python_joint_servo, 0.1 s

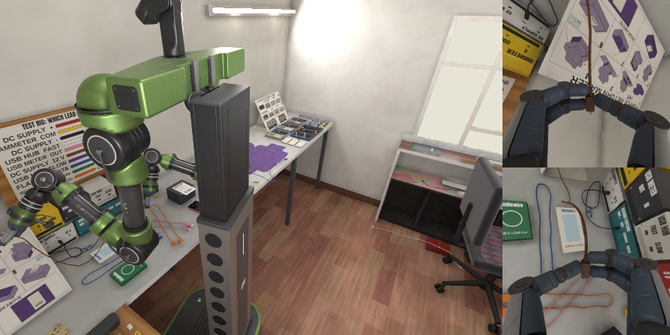R joints -21 -21 134 33 -106 37, 358 -31 993, 53 37 -77, 84 -36 41, 6, tips 0 -13 127, 12 10 129, -12 10 130. L joints 4 -2 133 -48 -102 -79, 498 348 1104, 61 19 -77, -37 93 -6, 6, tips 0 18 127, 12 -5 129, -12 -5 130. Torso joints 717. Base. Camera -447 707 1757, 28 -82 -50, -94 -33 2
right.servo_j([-0.361, -0.361, 2.332, 0.578, -1.856, 0.647])
right.gripper.move(0.006)
right.move_thumb(0.000, -0.013, 0.127)
right.move_index(0.012, 0.010, 0.129)
right.move_middle(-0.012, 0.010, 0.130)
left.servo_j([0.062, -0.037, 2.327, -0.837, -1.774, -1.382])
left.gripper.move(0.006)
left.move_thumb(0.000, 0.018, 0.127)
left.move_index(0.012, -0.005, 0.129)
left.move_middle(-0.012, -0.005, 0.130)
torso.move(0.717)
base.move(0.000, 0.000, 0.000)

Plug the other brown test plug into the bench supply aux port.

right.servo_j([-0.306, -0.349, 2.307, 0.567, -1.907, 0.517])
right.gripper.move(0.000)
right.move_thumb(0.000, -0.009, 0.125)
right.move_index(0.012, 0.006, 0.127)
right.move_middle(-0.012, 0.005, 0.128)
left.servo_j([0.063, -0.051, 2.333, -0.793, -1.779, -1.451])
left.gripper.move(0.000)
left.move_thumb(0.000, 0.013, 0.125)
left.move_index(0.012, -0.002, 0.127)
left.move_middle(-0.012, 0.000, 0.127)
